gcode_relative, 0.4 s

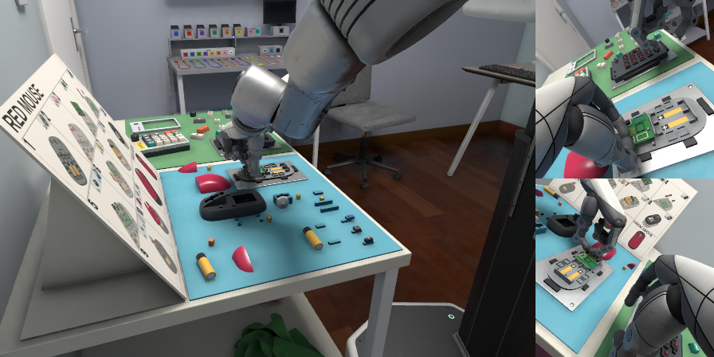R 476 -174 58, 11 12 -99, 85 50 16, 21, tips 15 25 122, 17 77 124, 7 47 81, -11 43 72. L 542 -13 26, -5 -13 -99, -48 88 -9, 0, tips 18 -42 122, 19 -59 124, 7 -47 75, -11 -45 66. Base. Camera 495 720 363, 1 -90 -44, -100 -1 0

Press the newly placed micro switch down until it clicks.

T1 G91 G1 X0.0 Y0.0 Z0.0 A0.0 B0.0 C0.0 S20.5
T2 G91 G1 X0.0 Y0.0 Z0.0 A0.0 B0.0 C0.0 S2.4
T2 M100 (thumb) -1.2 5.0 0.0
T2 M100 (index) -0.9 -4.9 0.0
T2 M100 (middle) 0.1 0.0 1.5
T2 M100 (ring) 0.0 1.0 4.2
